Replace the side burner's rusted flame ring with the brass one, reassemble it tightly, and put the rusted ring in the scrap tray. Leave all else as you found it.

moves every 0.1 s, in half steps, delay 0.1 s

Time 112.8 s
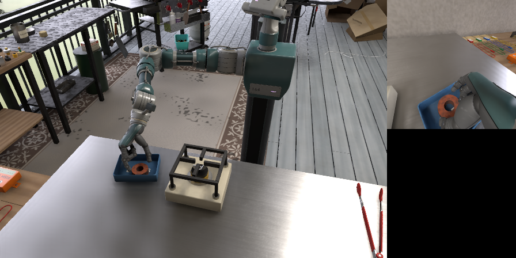C537 R448672432532583454419500442040t515509624i515585626m506544568r490541560l479539554e444630554

R477428530t500488500i500512500m500499504r500501503l501500502
R474428538r500500502
R474432538r500500502l501500502
R478444528l500500502
R485462519
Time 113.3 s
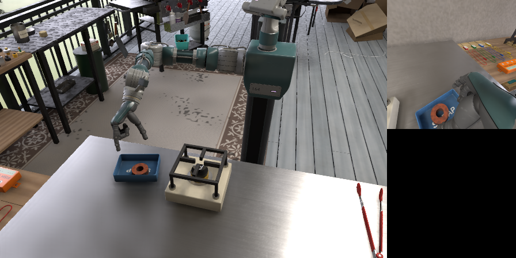C537 R442653439532583454419500442059t514497624i514597626m506543574r490540565l479539558e444628561

R490484510
R495496504
hold
R497502500500498500500
hold
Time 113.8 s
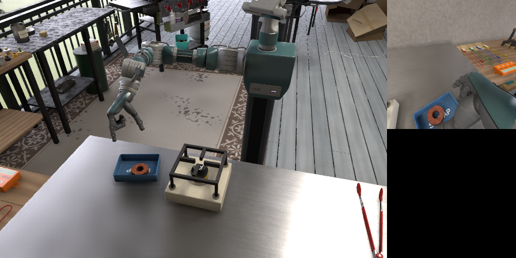C537 R440647442532583454419500442059t515496624i514597626m506543574r490540566l478539559e444628562

hold
hold
hold
R497504500
hold
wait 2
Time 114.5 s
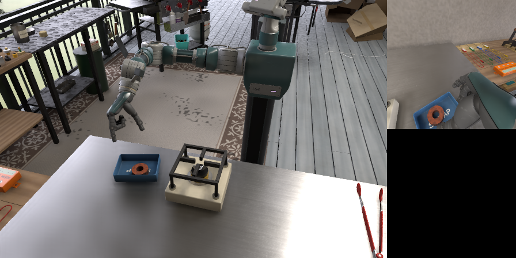C537 R440647442533583455419500441059t515496624i514597626m506543574r490540566l478539559e444628562

hold
hold
hold
hold
hold
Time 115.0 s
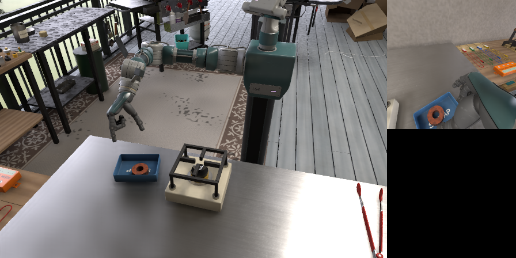C537 R440647442533583455419500441059t515496624i514597626m506543574r490540566l478539559e445628562

done
